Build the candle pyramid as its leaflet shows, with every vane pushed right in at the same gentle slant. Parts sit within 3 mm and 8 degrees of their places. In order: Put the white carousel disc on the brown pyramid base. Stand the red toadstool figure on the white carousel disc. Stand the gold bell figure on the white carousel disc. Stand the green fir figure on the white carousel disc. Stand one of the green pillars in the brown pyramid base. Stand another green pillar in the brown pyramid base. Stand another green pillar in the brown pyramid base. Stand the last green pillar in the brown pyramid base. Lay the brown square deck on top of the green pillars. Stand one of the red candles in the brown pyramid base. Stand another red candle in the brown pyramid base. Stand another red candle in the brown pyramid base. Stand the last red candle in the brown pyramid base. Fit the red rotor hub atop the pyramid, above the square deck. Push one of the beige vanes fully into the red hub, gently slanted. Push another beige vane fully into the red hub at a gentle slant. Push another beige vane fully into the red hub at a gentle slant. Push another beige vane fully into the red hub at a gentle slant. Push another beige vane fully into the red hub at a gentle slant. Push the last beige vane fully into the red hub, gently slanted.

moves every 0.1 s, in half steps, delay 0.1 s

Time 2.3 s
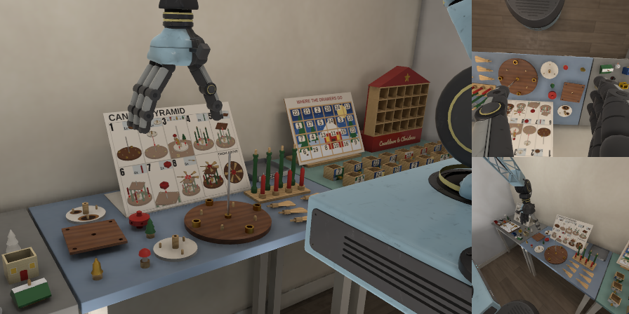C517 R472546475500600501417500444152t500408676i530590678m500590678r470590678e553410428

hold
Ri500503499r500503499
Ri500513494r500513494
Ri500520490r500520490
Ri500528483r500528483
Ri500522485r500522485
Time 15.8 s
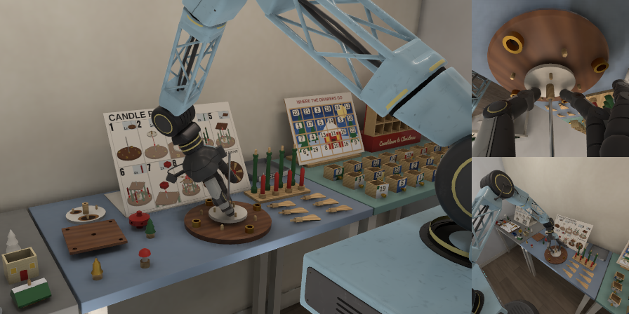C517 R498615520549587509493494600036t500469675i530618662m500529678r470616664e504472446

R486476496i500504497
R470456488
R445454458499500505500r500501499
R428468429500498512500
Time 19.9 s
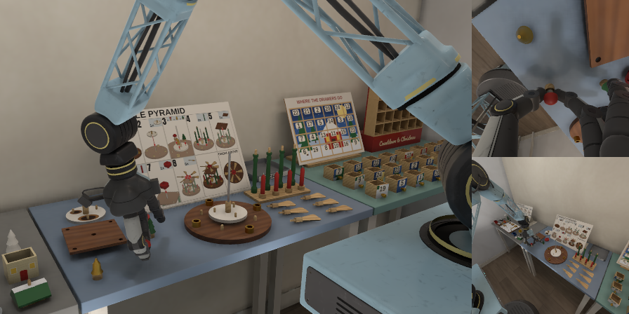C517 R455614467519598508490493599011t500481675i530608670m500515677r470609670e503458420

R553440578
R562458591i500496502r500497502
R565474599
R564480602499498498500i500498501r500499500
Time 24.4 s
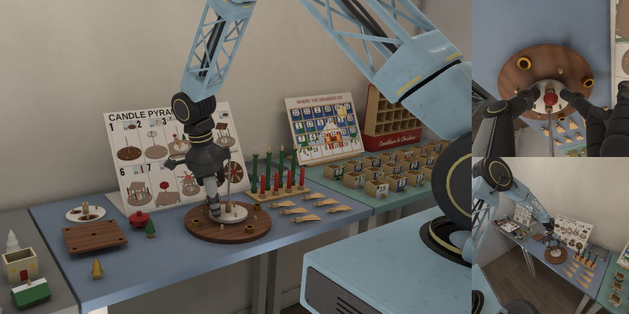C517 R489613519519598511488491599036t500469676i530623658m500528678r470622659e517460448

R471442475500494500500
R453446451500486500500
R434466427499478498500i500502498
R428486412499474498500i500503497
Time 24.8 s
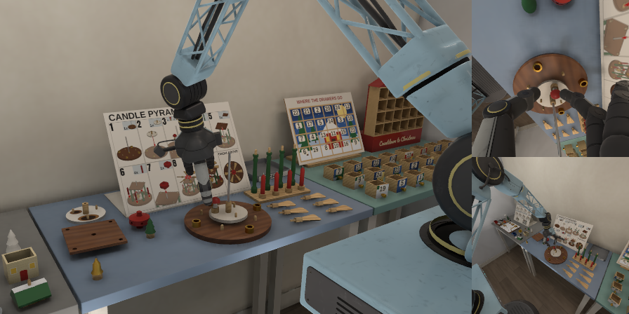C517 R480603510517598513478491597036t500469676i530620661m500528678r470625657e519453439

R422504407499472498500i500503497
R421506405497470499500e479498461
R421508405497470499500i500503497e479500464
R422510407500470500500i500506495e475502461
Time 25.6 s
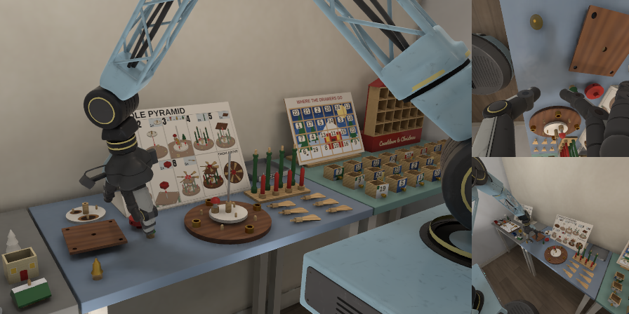C517 R448606472513598518441493580036t500469676i530623658m500528678r470625657e509454423

R427512411500472500500
R431514418500474500500
R448520438500478500500
R469526463498486501500
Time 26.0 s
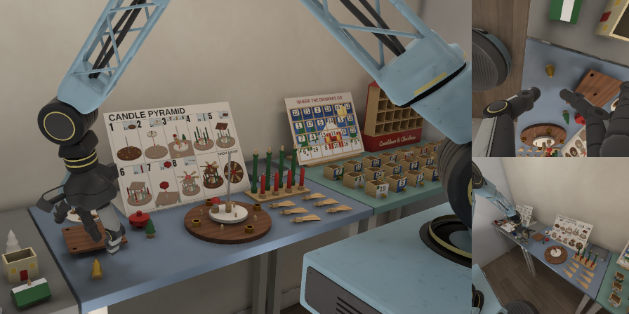C517 R432609452509597520424494565036t500469676i530625657m500528678r470625657e501458414

R485518483498494501500
R495508496
hold
hold
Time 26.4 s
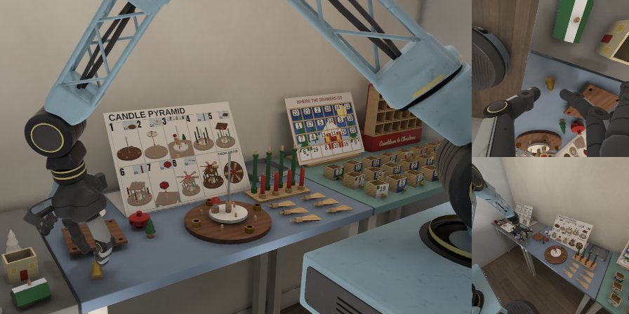C517 R430612450508598520422494563036t500469676i530625657m500528678r470625657e499460413

hold
hold
R503520505t500501500m500499500
R505540509t500504499i500498502m500495499r500499501
R503544510t500501500i500501500m500499500r500500499
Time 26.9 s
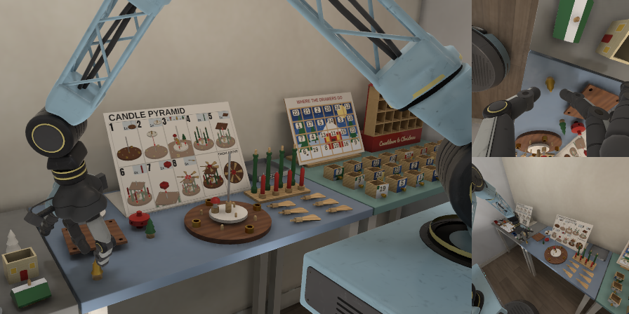C517 R430613450508598520422494563036t500469676i530625657m500528678r470625657e498461414

R502534508t500503499i500499500m500497499r500499500
R502518503t500500501i500500499m500501500r500501499
Ri500501499r500503497
Ri500505496r500503497
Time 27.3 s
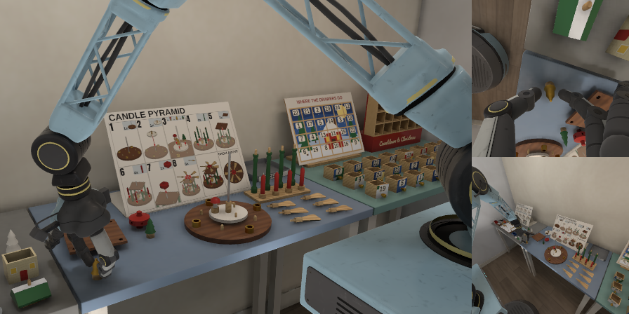C517 R431621452508598520423494563031t500471676i530620661m500526677r470621661e495465415

Ri500505496r500505496
Rt500503500m500500501r500504496
Rt500506500m500496501
Rt500509499m500492500
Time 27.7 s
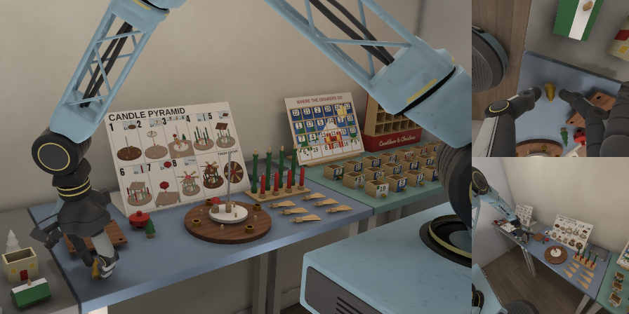C517 R431621452508598520423494563031t500472676i530624658m500526678r470621660e495465415

Rt500511500i500501499m500489500
Rt500506500m500494500
Rt500505500m500495500
Rt500502499m500496498
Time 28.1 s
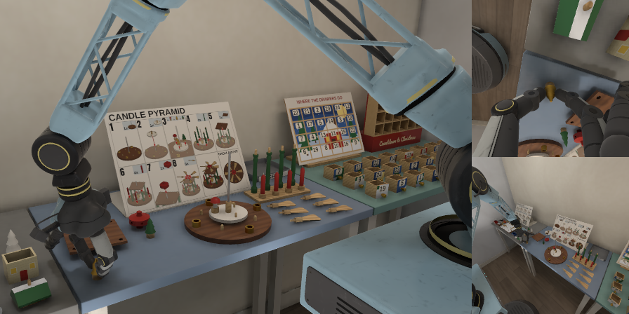C517 R431621452508598520423494563014t500480676i530623658m500518679r470620661e495465415

Rt500507497i500499501m500489495r500502498
Rt500511495i500495505m500483492r500498502
Rt500512495i500491507m500483493r500494504
R501496502i500491507m500483493r500493505
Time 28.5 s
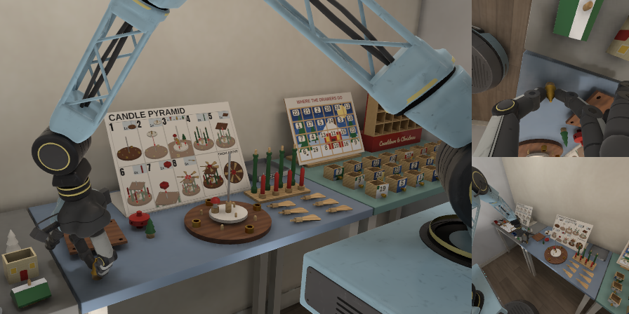C517 R431621452508598520423494563011t500482676i530619662m500517677r470618663e495465415

R506480506500496500500i500492506r500493505
R517460513498490501500i500492505r500492505
R545454536498474501500i500492505r500492505
R573462562500456500500i500493504r500493504
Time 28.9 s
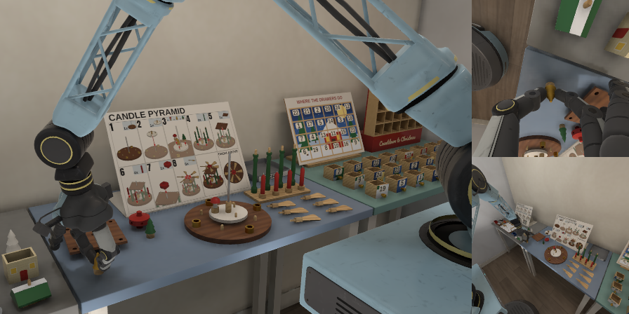C517 R432617453507598520420494560011t500482676i530610668m500516677r470610669e498462416

R591474576500448500500i500492504r500493504
R594480577499446498500
R588486571499448498500i500494503r500495502
R580488565499452498500i500494503
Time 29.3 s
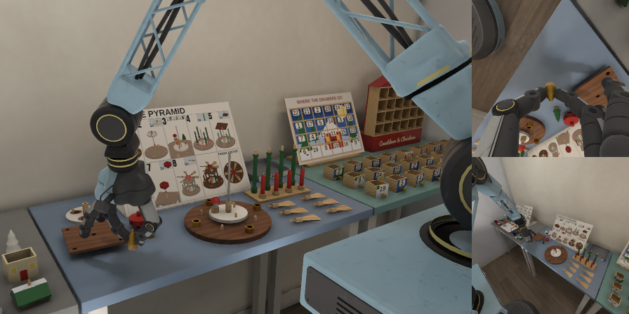C517 R452610469499598521403494523011t500482676i530600674m500516677r470601674e517449429

R574490563499456498500r500497501
R573490562499458498500r500496502e559480542
R573492562497458499500e554482529
R571492558498460501500e554486529
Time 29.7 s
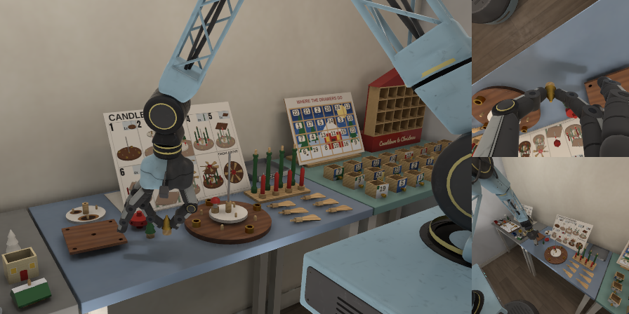C517 R466608481493598520400495493011t500482676i530596676m500516677r470597675e528446436

R567492558500460500500e557488534
R567490556500460500500e559490537
R566492554499462498500e561492541
R566492554499462498500e561496541
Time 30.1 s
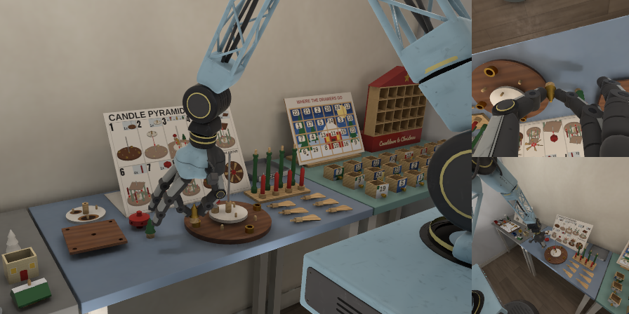C517 R482606495487598516408495460011t500482676i530595676m500516677r470594677e543443446

R566494557500460500500e563498540
R566494557500460500500e565500540
R566496557500460500500e565504540
R555504547500466500500e554508540
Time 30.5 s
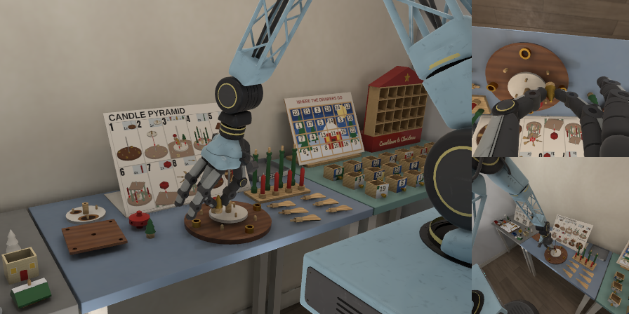C517 R494605505484598513422495438011t500482676i530595676m500516677r470594677e553443452

R540516532500476500500e538514538
R522516517500488500500e521514527
R509508507500496500500e509506511
R500500500
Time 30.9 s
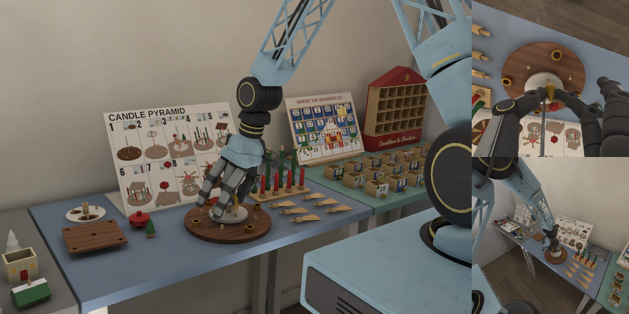C517 R503607512482598509435495425011t500482676i530595676m500516677r470594677e562445460

hold
hold
R502504499503498501500
R502512499504498500500
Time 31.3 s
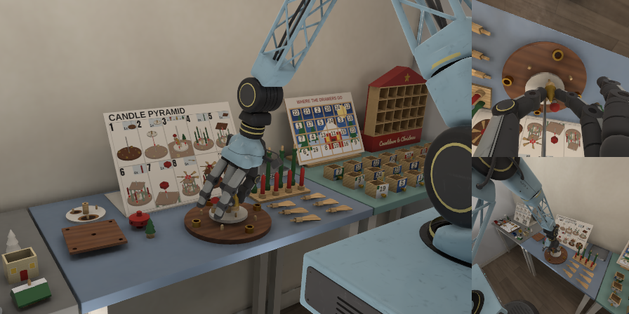C517 R503607513482598510435496424011t500482676i530595676m500516677r470594677e562445460

R502516499
R502518499
R503512501
hold
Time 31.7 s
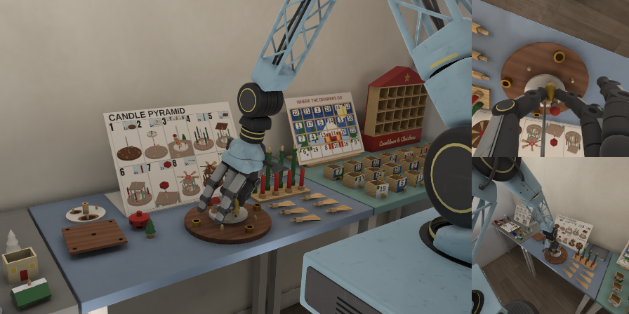C517 R504611512482598511435497424011t500482676i530595676m500516677r470594677e560447461

hold
hold
R502506499501500502500
R502512499
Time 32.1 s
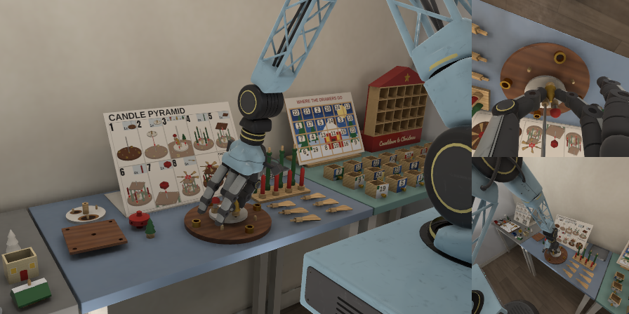C517 R504611512482598511435497424011t500482676i530595676m500516677r470594677e560447462

R502510499
R500504500
hold
hold
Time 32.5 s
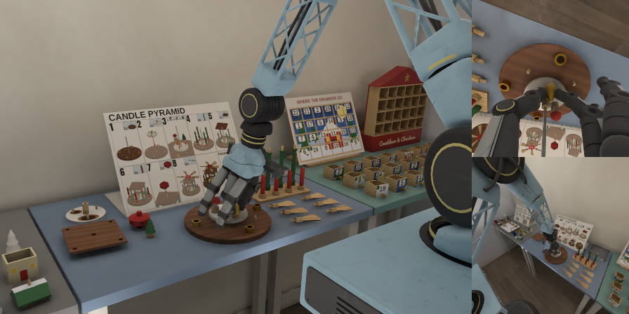C517 R504613512481598512435497424011t500482676i530595676m500516677r470594677e560447462

Rt500509497m500487496
Rt500503499m500496499
Rt500499500m500501500
hold
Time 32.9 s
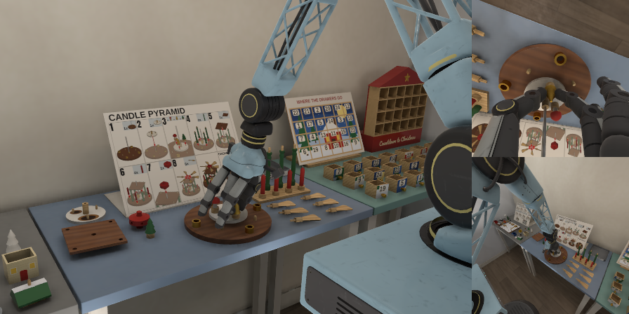C517 R504613512481598512435497424012t500481676i530595676m500517678r470594677e560447462

Rt500499500
Rt500499500m500500499
Rt500497500m500503500
Rt500492500i500510495m500507500r500510495
Rt500489499i500517491m500510500r500517491
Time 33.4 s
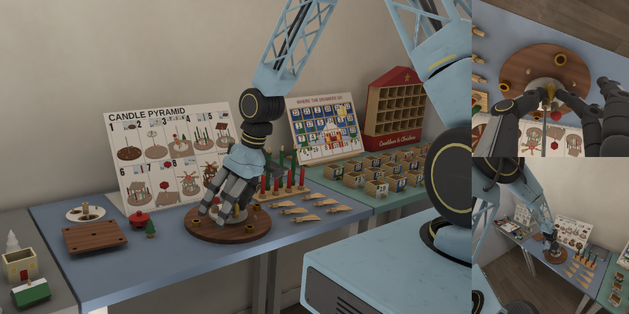C517 R504613512481598512435497424016t500479676i530595676m500519677r470594677e560447462

Rt500492500i500519489m500507500r500523486
Ri500515489
Ri500511492r500512490
R500496500i500509492r500508493
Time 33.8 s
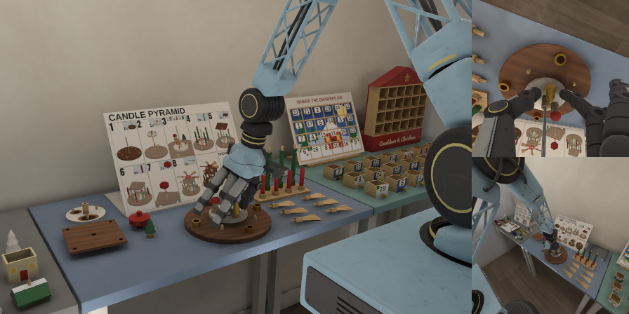C517 R504613512481598512435497424034t500470676i530614665m500528678r470616664e560447462

R505474497i500507494
R507452496500504500500
R495444491500524500500r500502499
R479452487498544501500e480470447
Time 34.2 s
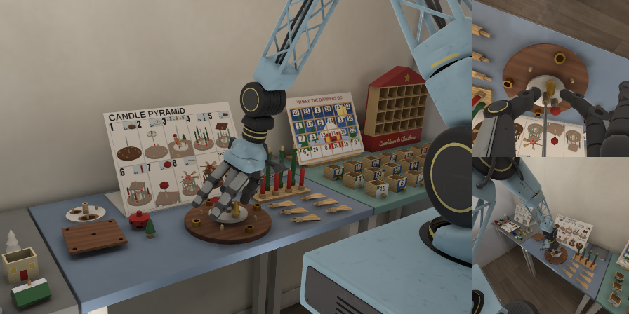C517 R505607512482598512435497424034t500470676i530624658m500528678r470623658e562444459

R468466489500552500500e468480454
R470482492500552500500e455492464
R464494493500552500500e449500472
R461498493499554498500e449504476
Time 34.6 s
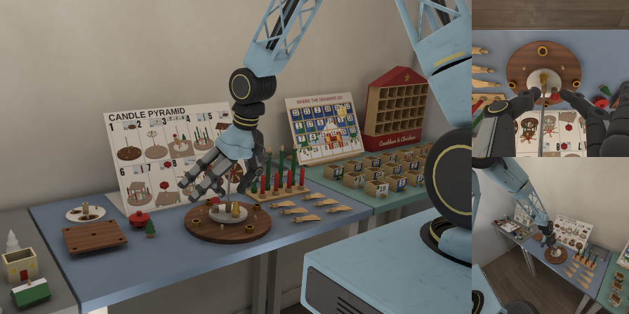C517 R500600510486597517412496452035t500470676i530624657m500528678r470625657e556440449

R463498492501554497500e451506480
R463500492502554499500e448508479
R461500493500556500500
R458500492500560500500
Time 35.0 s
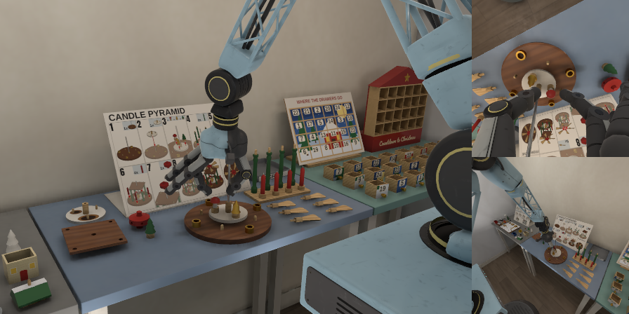C517 R492600508494598521401496490035t500470676i530624657m500528678r470625657e545441445

R456500491500562500500
R451500492502568499500
R447502492502578499500
R438502490502584499500
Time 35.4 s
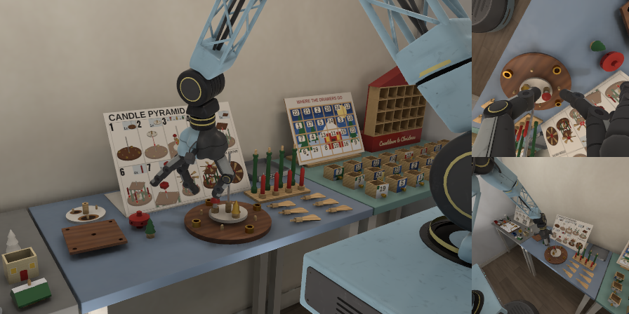C517 R481600507506598521410496544035t500470676i530624657m500528678r470625657e527446437

R438502490500586500500
R439502491501586502500
R440502493503586501500
R439500491502586499500
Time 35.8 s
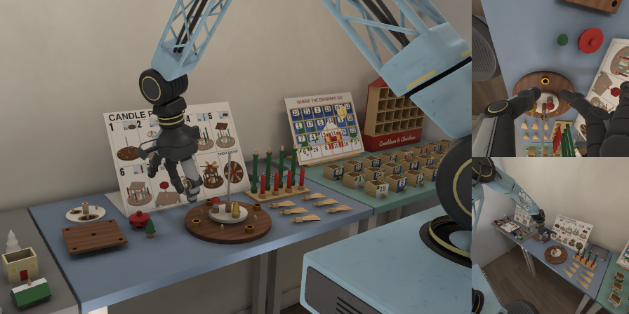C517 R470600505515598514449496586035t500470676i530624657m500528678r470625657e515453433

R439502491500586500500
R442504492501586502500
R445506493501584502500
R448512491500578500500
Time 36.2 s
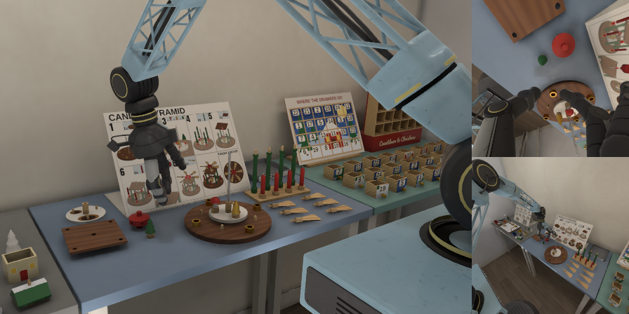C517 R457601503521598503512495599035t500470676i530624657m500528678r470625657e503464432

R456522491500574500500
R467534491500560500500
R489544493501530502500
R502542496501508502500
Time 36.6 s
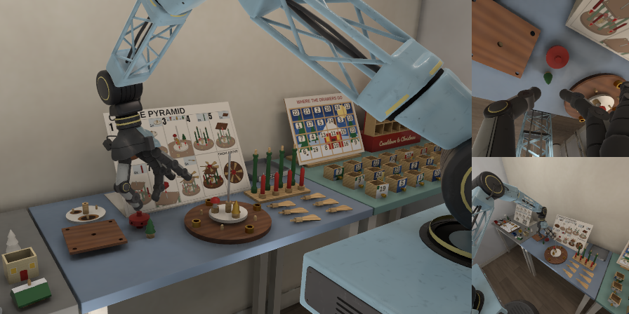C517 R447606501520598491564494577035t500470676i530624657m500528678r470625657e494475433

R505522497
hold
hold
hold
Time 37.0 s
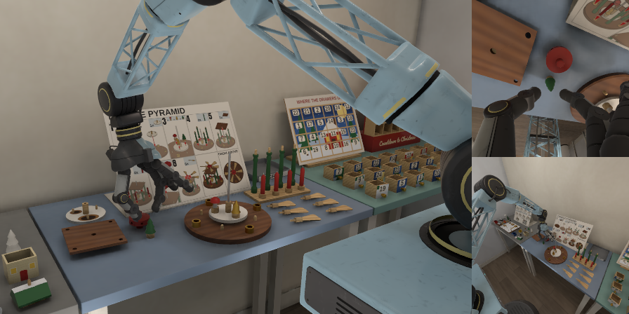C517 R448610500519598491565494576035t500470676i530624657m500528678r470625657e493476433

R503516501
R506532499
R508542498500498500500
R510540497
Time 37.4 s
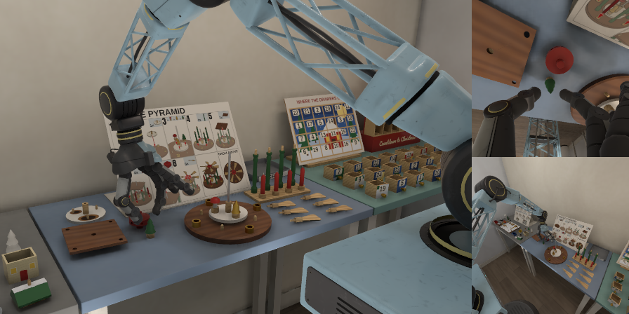C517 R449615500519598491564494576035t500470676i530624657m500528678r470625657e492478434

R508534498
R503524498
R503512498
R502504499
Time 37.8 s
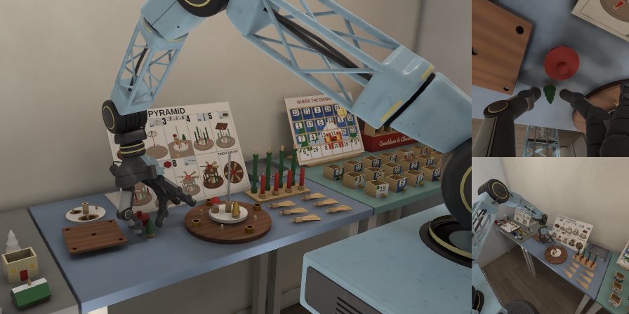C517 R450621499519598491564494577035t500470676i530624657m500528678r470625657e491480435

hold
hold
Rt500504500m500497500
Rt500507500m500494500
Rt500510500m500491500
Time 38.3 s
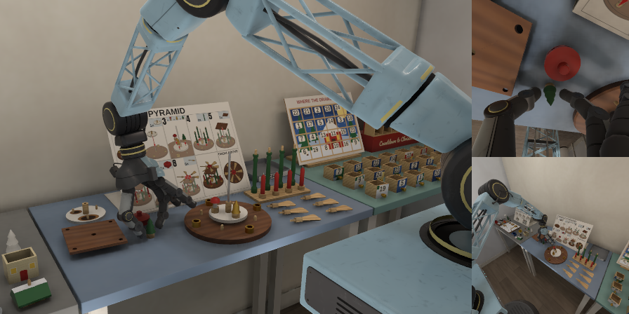C517 R450622499519598491564494577029t500473676i530624657m500526678r470625657e491481435

Rt500511500m500489500
Rt500502499m500498499
Rt500505498i500496503m500493497r500497503
Rt500508496i500493506m500486494r500493506
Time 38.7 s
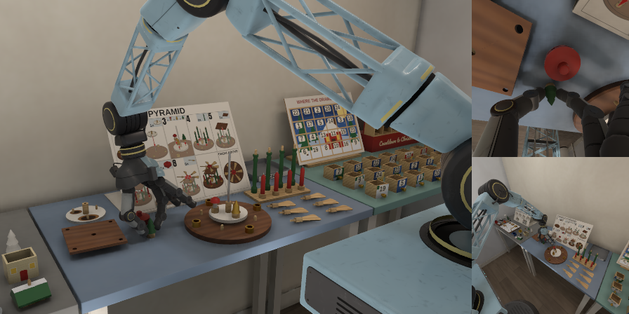C517 R450622499519598491564494577018t500478676i530624657m500520678r470625657e491481435

Rt500510496i500492506m500484494r500493506
R500486500t500511496i500492506r500492506
R500464500i500492506r500492506
R504432502i500492505r500492506
